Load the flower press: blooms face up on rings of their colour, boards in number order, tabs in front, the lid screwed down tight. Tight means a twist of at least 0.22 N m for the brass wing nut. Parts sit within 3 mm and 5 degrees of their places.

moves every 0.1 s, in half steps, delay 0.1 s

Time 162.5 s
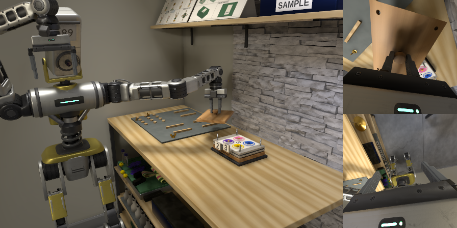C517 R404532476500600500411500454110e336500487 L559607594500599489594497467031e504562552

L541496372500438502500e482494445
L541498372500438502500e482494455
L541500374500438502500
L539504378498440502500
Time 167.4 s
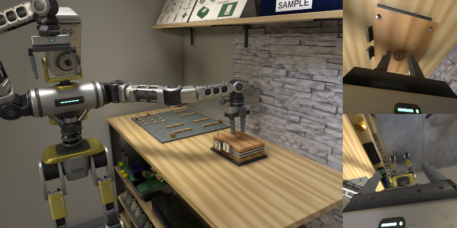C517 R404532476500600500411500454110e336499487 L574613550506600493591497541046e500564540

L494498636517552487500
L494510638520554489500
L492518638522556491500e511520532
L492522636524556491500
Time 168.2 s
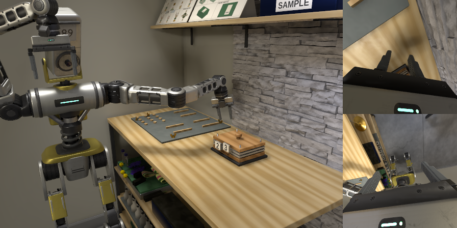C517 R404532476500600500411500454110e336500487 L570618608522597512591484462046e505574556

L492522636528552499500
L494524634530552499500
L499536622526544499500
L506546602522536499500
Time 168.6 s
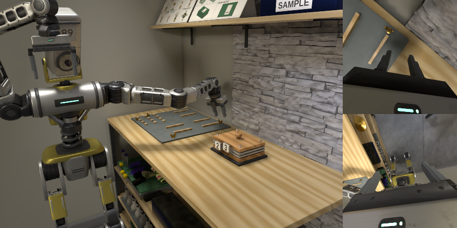C517 R404532476500600500411500454110e336500487 L569623637530593521570494429046e505578573

L511544564514522499500
L511536528
L508522506
hold
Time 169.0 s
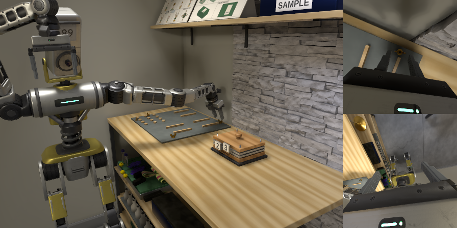C517 R404532476500600500411500454110e336500487 L571632649533591524560500420046e504580582

hold
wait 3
L500502498
hold
L500500498
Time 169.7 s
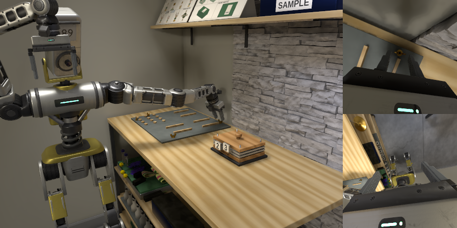C517 R404532476500600500411500454110e336500487 L571632649533591524560500420046e504580582

hold
hold
L508522504
L514538509
L510528510
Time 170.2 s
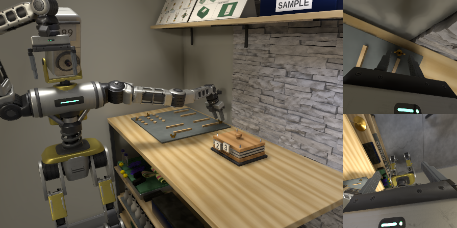C517 R404532476500600500411500454110e336500487 L572635649533591524560500420046e504580585

L504510504
hold
hold
L500500500500500502460
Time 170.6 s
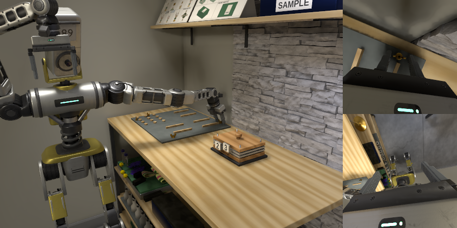C517 R404532476500600500411500454110e336500487 L573637650533591524560500420046e503581587

L500500500500500500460
L500500500500500500466
hold
hold
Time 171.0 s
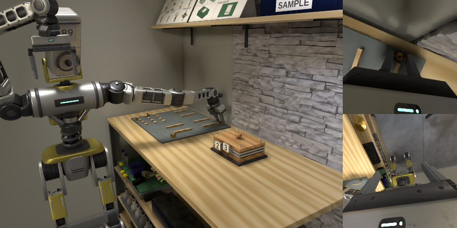C517 R404532476500600500411500454110e336500487 L573637650533591524560500420033e503581587

hold
L498478500e504486492
L492458496
L471460479
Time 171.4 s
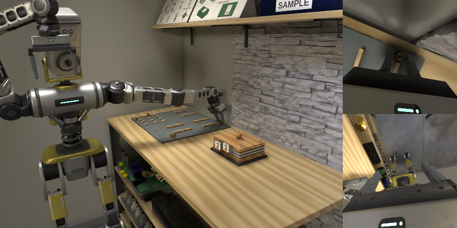C517 R404532476500600500411500454110e336500487 L572633650532591524560500420033e504578585

L450474460
L436486447
L428496443
L426500441
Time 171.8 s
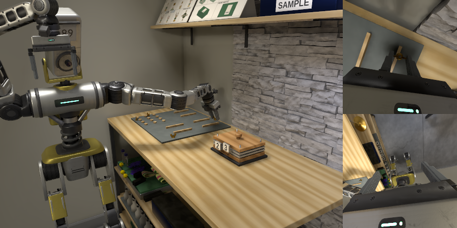C517 R404532476500600500411500454110e336500487 L560629640533591524560500420033e505581564

L426502441
L426504443
L428508445
L440524454
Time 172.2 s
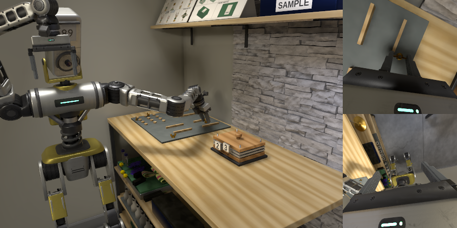C517 R404532476500600500411500454110e336500487 L544629628533591525560500420033e501583547

L457540468
L477540485
L492530494
L498516500
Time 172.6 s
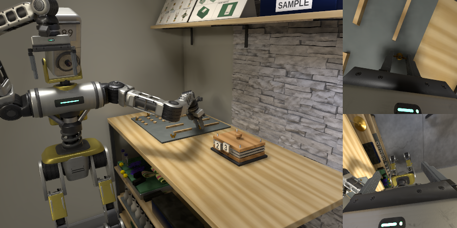C517 R404532476500600500411500454110e336500487 L538637623533591524560500420033e498585541

L500506500
hold
L500500500
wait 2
L500500500500500500512
hold
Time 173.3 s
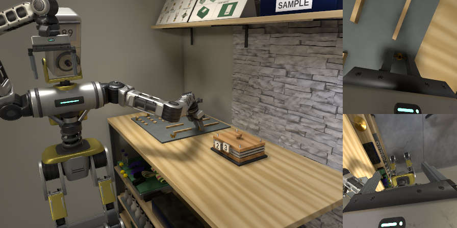C517 R404532476500600500411500454110e336500487 L538637623533591524560500420033e498586541

hold
hold
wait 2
L488470495
L470442495498496500475e502470488
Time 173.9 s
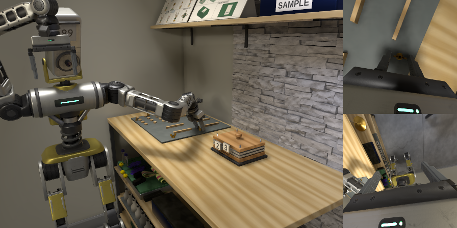C517 R404532476500600500411500454110e336500487 L538637623532591524560500420045e498585541

L441442524490480500500
L416462561482464501500
L408482588478456501500
L408494594478454501500
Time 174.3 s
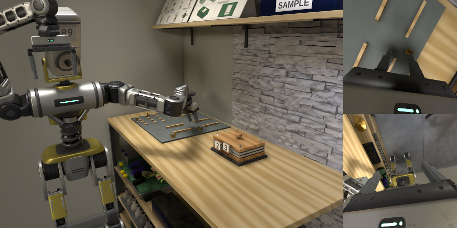C517 R404532476500600500411500454110e336500487 L524626631528593522573493432040e503578550

L408500594478452501500
L408502594480452503500
L408502596482452505500
L408500598482452505500
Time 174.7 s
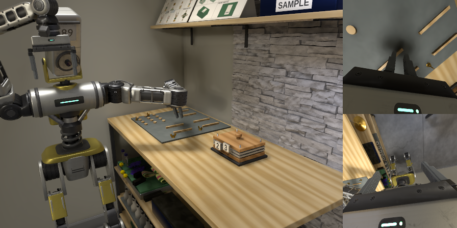C517 R404532476500600500411500454110e336500487 L504626651521597515592486463020e506573575

L408500596484450505500
L408500596484450507500
L410500596486450507500
L408500596488450506500
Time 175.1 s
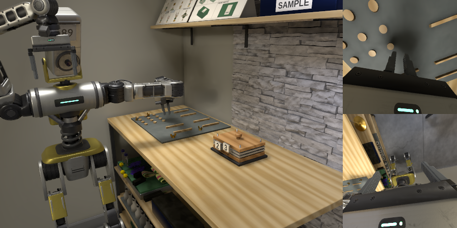C517 R404532476500600500411500454110e336500487 L485627672512599508599488501020e499568602

L408500596488450508500
L410502596488452508500
L414508592490454508500
L421516579494458508500
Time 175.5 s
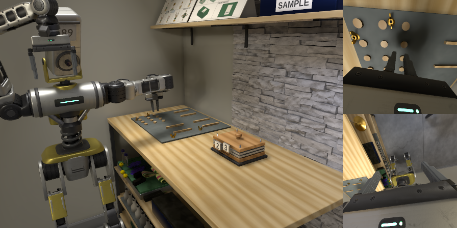C517 R404532476500600500411500454110e336500487 L465627692504600502593495537020e483565625

L450524552496472506500
L477528525500486504500
L494520508
hold
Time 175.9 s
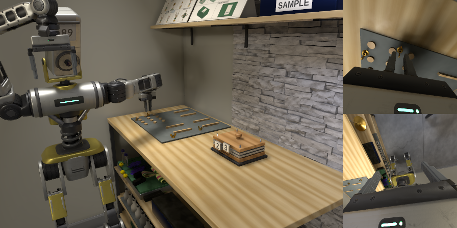C517 R404532476500600500411500454110e336500487 L456632702500600500585500553020e474567633

hold
hold
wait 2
L502500502
hold
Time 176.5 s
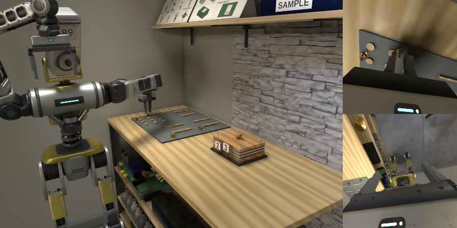C517 R404532476500600500411500454110e336500487 L456632702500600500585500553020e474567632

hold
L498498500
hold
hold
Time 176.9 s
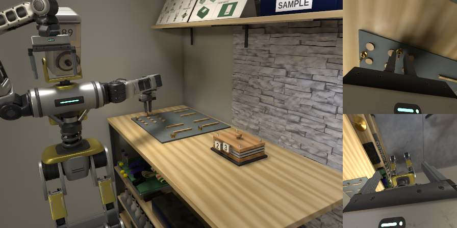C517 R404532476500600500411500454110e336500487 L456632702500600500585500553020e474567633

L500514500
L500524500
L502520500
L502510500
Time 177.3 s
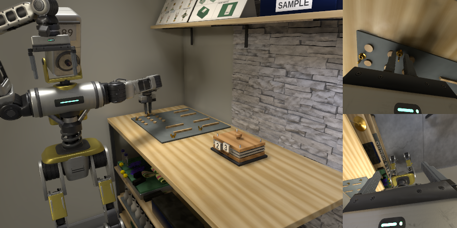C517 R404532476500600500411500454110e336500487 L456636702500600500585500553020e473568633

L500504500
hold
hold
L500500500498500500480
hold
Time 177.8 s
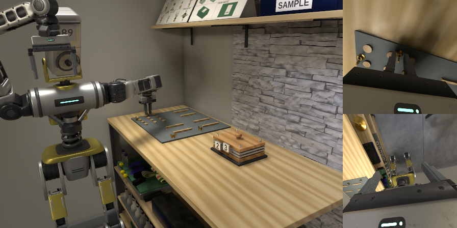C517 R404532476500600500411500454110e336500487 L456636702500600500585500553018e473568633

hold
hold
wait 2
L504466496
L509436486
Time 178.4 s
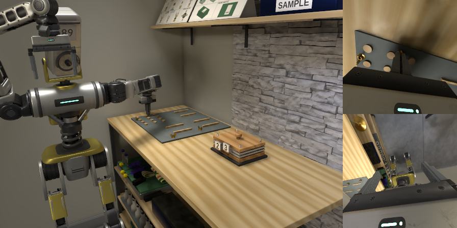C517 R404532476500600500411500454110e336500487 L456636702500600499585500553002e473567633

L530434455500504500500
L549454426500508500500
L562472409500510500500
L564484405500510500500
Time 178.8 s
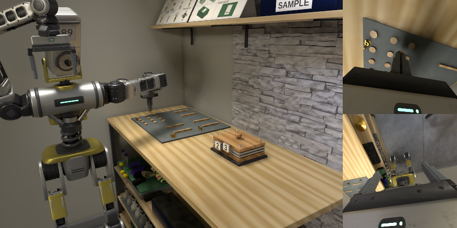C517 R404532476500600500411500454110e336500487 L464623691500600501587500550002e488565620

L564488403498510500500
L562488403498510500500
L564488405498510500500e544526402
L564488403498510500500
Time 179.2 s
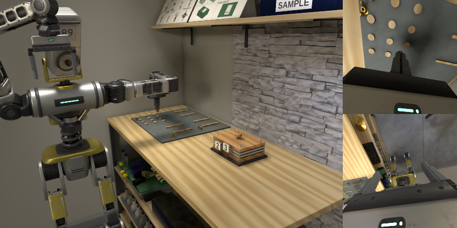C517 R404532476500600499411500454110e336500487 L477620671500600501590499543002e501569599

L562488403498510500500
L564488403498510500500
L564488405498510500500
L564488405498510500500e506510404
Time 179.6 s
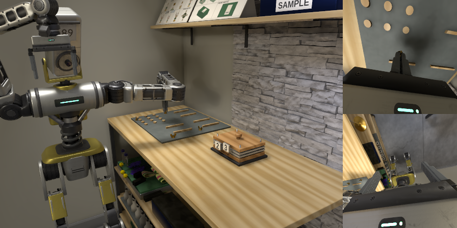C517 R404532476500600500411500454110e336500487 L491618650500600500593500536002e506575577

L562488405500510500500e502484396
L562488405500510500500e496468396
L564486405500510498500e488468402
L564486407500510500500e482468411
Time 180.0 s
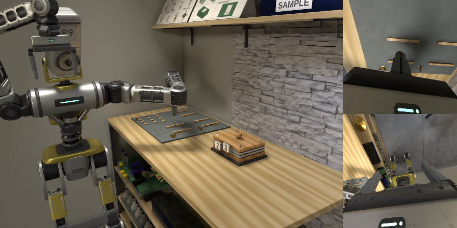C517 R404532476500600500411500454110e336500487 L504615630500600500596500529002e505570556

L562488407498510500500e477482417
L564486405498510500500
L564488405500510500500
L562488405500510500500
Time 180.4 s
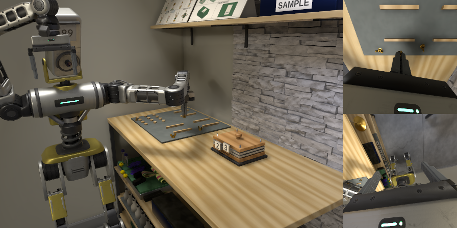C517 R404532476500600500411500454110e336500487 L518612609500600500598500522002e499568539

L562488405500510500500e468470443
L564488405498510498500e470466451
L564486405498510498500e472480459
L562488407500510500500e475492465
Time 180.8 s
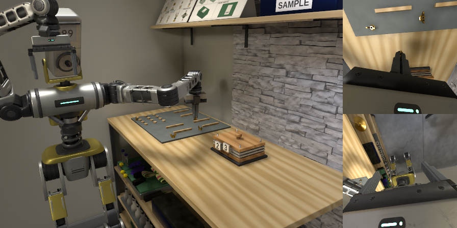C517 R404532476500600500411500454110e336499487 L532609589500600500599500515002e493563528

L562492405500510500500
L562494405500510498500
L560504409500510498500
L555518420500510500500
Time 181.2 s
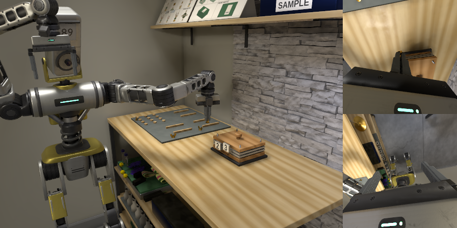C517 R404532476500600500411500454110e336499487 L545608569500600500600500507002e489563524

L536528448498506500500
L515530479
L504518498
hold
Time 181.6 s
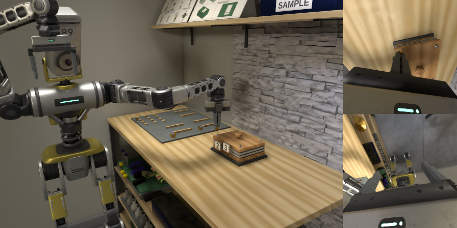C517 R404532476500600500411500454110e336499487 L552613559500600500600500504002e489566524

hold
hold
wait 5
L500504488
L501508480
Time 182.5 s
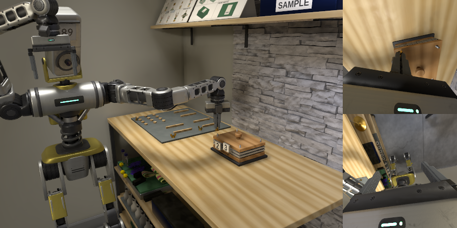C517 R404532476500600500411500454110e336499487 L552614559500600500600500504002e489566523

L501514482
L502516494
L500516500
L500512500
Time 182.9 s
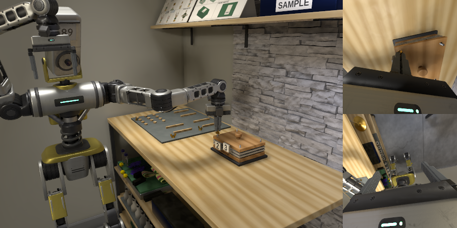C517 R404532476500600500411500454110e336499487 L552617557500600500600500504002e488568522

L500508500
hold
hold
hold
L500504500
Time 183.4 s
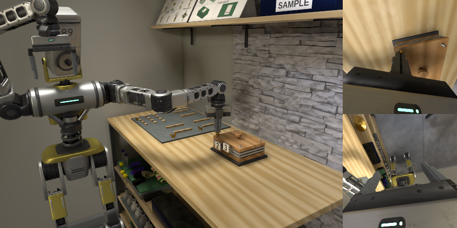C517 R404532476500600500411500454110e336499487 L552618557500600500600500504002e488568522

L500508500500508500500
L500506500502546500500e502498500
L500502500502588500500
L500502500500610500500
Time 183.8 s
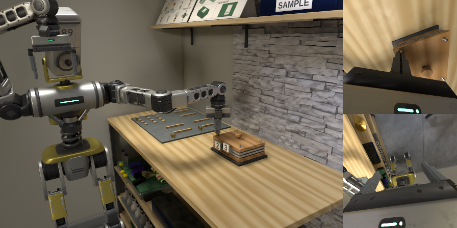C517 R404532476500600500411500454110e336500487 L552619557500600500596500471002e488568522

L500502500500606500529
L500502500502568500500
hold
L500498500500504500500
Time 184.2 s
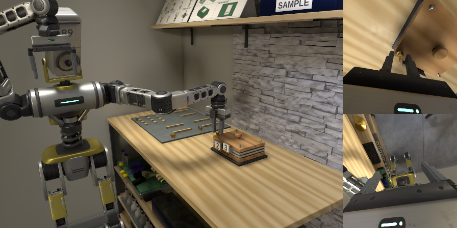C517 R404532476500600500411500454110e336500487 L552619557500600500570500428031e488569522

L504498502
L520500509500490500500
L539500514500480500500
L546500502500476500500
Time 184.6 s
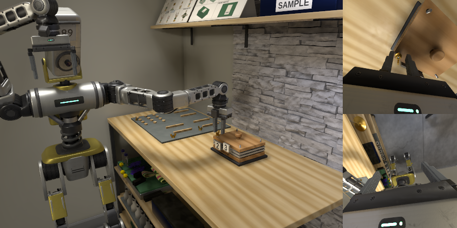C517 R404532476500600500411500454110e336500487 L556619558500600500574500433031e492569526

L539500482500476500500
L521500465500478498500
L498500456500478498500
L480500457500478500500e477494467
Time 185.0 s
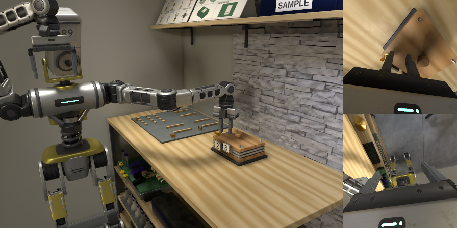C517 R404532476500600500411500454110e336500487 L561619553500600501585500447032e493569528

L469500465498476500500
L459500488498476500500
L459500514500478500500
L474500537500478500500
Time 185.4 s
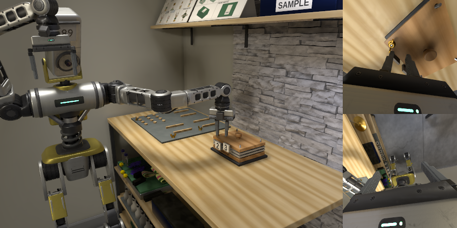C517 R404532476500600500411500454110e336500487 L553619550501600500592499462031e487568521

L492500552500476502500
L512500558500476502500
L524500553502476500500
L537500530502476500500
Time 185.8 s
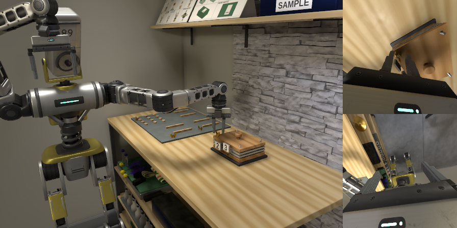C517 R404532476500600500411500454110e336500487 L555619560500600500598500479031e491568526

L544500504500478500500
L535500481500478500500
L520500463500478498500
L502500452500478498500
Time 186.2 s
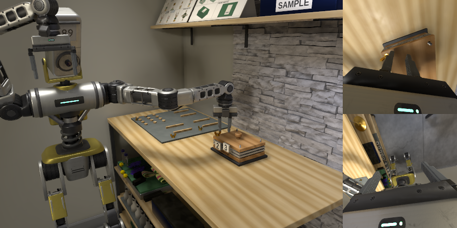C517 R404532476500600500411500454110e336500487 L561619558500600500600500496032e495568531

L490500452500478500500
L471500467500476500500e474494463
L458500492500476500500
L459500516498476500500
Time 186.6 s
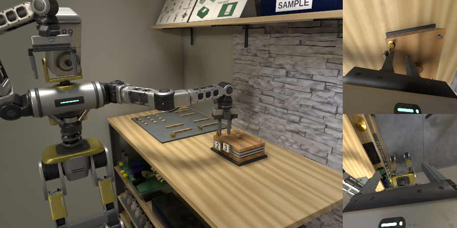C517 R404532476500600500411500454110e336500487 L557619552501600501599499513031e490568524

L468500539498478500500
L482500555500478502500
L496500558500476502500
L518500545500476500500
